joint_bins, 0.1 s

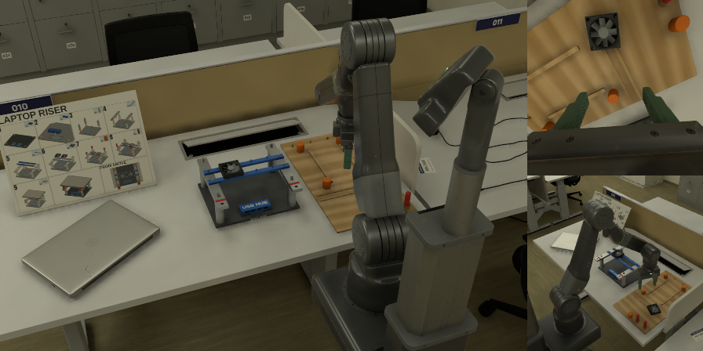R joints 7 34 94 0 52 -74, 499 -121 133, 0 0 -100, -92 40 0, 77. Torso joints 454. Base. Camera -843 581 1213, 75 -25 -61, -33 -94 -2

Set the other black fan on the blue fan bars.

133 132 129 128 123 123 178 128 128 128 128
